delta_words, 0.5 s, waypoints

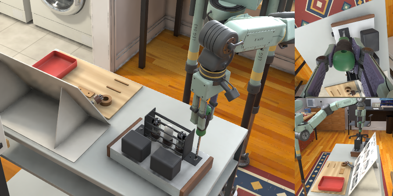R 186 812 878, -1 100 0, -77 0 -64, 31. Base. Camera 1037, 3 65 76, 100 -4 0

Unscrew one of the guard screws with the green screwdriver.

R right 1 down 1 away 2 ccw 67 close 12 B500500500
